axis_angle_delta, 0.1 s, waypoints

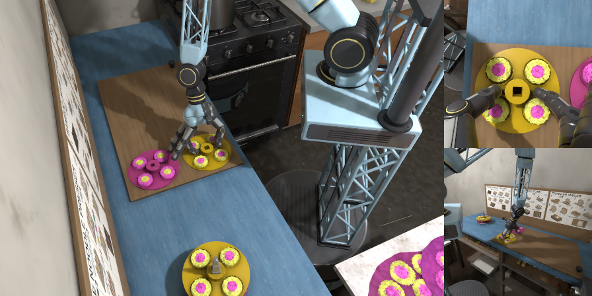R 482 117 38, -19 29 -94, 85 52 -1, 60, tips 0 -43 176, 30 125 157, 0 40 178, -30 124 157. Base. Camera 294 915 947, 11 -66 -75, -99 -15 -1

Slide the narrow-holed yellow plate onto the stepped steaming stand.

position: 0.1 0.0 0.0; rotation: 0.47 -0.76 -0.44 0.7; gripper: 3.9; thumb: 0.0 1.2 0.0; index: 0.0 0.0 0.0; middle: 0.0 -1.1 0.0; ring: 0.0 -0.1 0.0
base: 0.0 0.0 0.0
